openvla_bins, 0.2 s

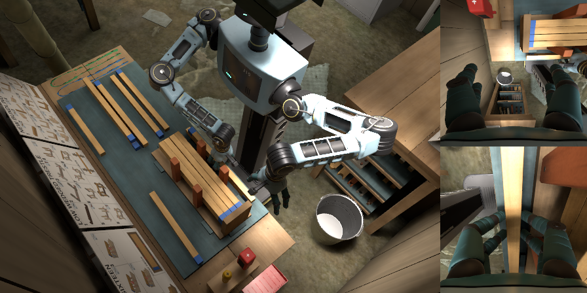R 1 67 1511, -5 49 87, -78 52 -34, 19, tips 19 -18 130, 19 17 130, -19 17 131, -19 -18 131. L 146 141 1130, -5 50 87, -60 -71 37, 112, tips 19 66 131, 19 -66 131, -19 -66 131, -19 66 131. Base. Camera 1414, 5 -49 -87

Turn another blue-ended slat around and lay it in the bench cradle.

129 122 118 128 128 128 9 128 128 128 128 128 128 128 128 128 128 128 128 128 128 128 128 128 128 255 128 128 128 128 128 128 128 128 128 128 128 128 128 128 128
